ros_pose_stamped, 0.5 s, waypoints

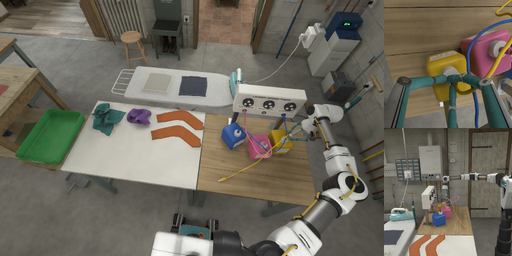R 662 -500 186, 7 18 -98, 55 82 19, 8, tips 0 -9 198, 4 1 198, -7 16 196. Base. Camera 44 4 1152, 53 8 -85, 15 -99 0
pose: {position: {x: 0.6617, y: -0.5004, z: 0.1855}, orientation: {x: 0.288, y: 0.953, z: 0.096, w: 0.007}}
gripper: {position: 0.0077}
thumb: {thumb_x: 0.0000, thumb_y: -0.0089, thumb_z: 0.1982}
index: {index_x: 0.0042, index_y: 0.0008, index_z: 0.1976}
middle: {middle_x: -0.0073, middle_y: 0.0160, middle_z: 0.1963}
base: {forward: 0.0000, left: 0.0000, turn_left: 0.000}

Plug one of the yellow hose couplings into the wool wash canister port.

pose: {position: {x: 0.6634, y: -0.4960, z: 0.1885}, orientation: {x: 0.287, y: 0.954, z: 0.085, w: -0.009}}
gripper: {position: 0.0000}
thumb: {thumb_x: 0.0000, thumb_y: -0.0071, thumb_z: 0.1978}
index: {index_x: 0.0003, index_y: 0.0001, index_z: 0.1969}
middle: {middle_x: 0.0007, middle_y: 0.0002, middle_z: 0.1964}
base: {forward: -0.0002, left: 0.0001, turn_left: 0.000}
